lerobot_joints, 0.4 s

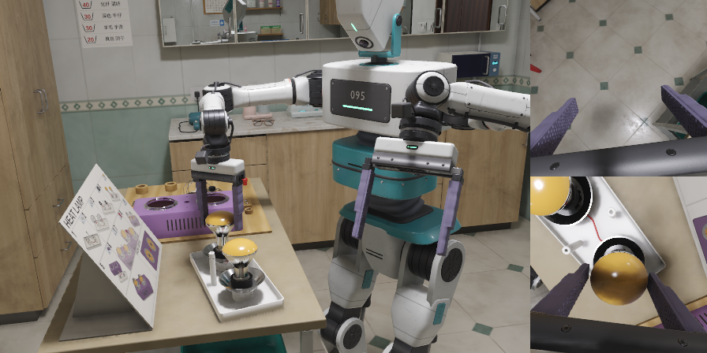R joints 87 33 -90 92 -92 88 34, 491 -144 132, 0 0 -100, 43 -90 0, 89. L joints 93 77 -78 118 -109 88 60, 490 403 269, 47 18 -86, 35 -94 0, 128. Torso joints 387. Base. Camera 1114 874 625, -57 -76 -30, -79 61 -4
{"right_j1.pos": 87.5, "right_j2.pos": 32.7, "right_j3.pos": -90.3, "right_j4.pos": 92.1, "right_j5.pos": -92.3, "right_j6.pos": 88.3, "right_j7.pos": 33.9, "right_grip.pos": 69, "left_j1.pos": 93.4, "left_j2.pos": 76.8, "left_j3.pos": -78.0, "left_j4.pos": 118.2, "left_j5.pos": -108.8, "left_j6.pos": 88.4, "left_j7.pos": 60.1, "left_grip.pos": 100, "t1.pos": 387.5, "forward.pos": 0.0, "left.pos": 0.0, "turn_left.pos": 0.0}

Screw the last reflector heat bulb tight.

{"right_j1.pos": 87.5, "right_j2.pos": 32.7, "right_j3.pos": -90.3, "right_j4.pos": 92.1, "right_j5.pos": -92.3, "right_j6.pos": 88.3, "right_j7.pos": 33.9, "right_grip.pos": 58, "left_j1.pos": 93.4, "left_j2.pos": 76.8, "left_j3.pos": -78.0, "left_j4.pos": 118.2, "left_j5.pos": -108.8, "left_j6.pos": 88.4, "left_j7.pos": 60.1, "left_grip.pos": 100, "t1.pos": 387.5, "forward.pos": 0.0, "left.pos": 0.0, "turn_left.pos": 0.0}
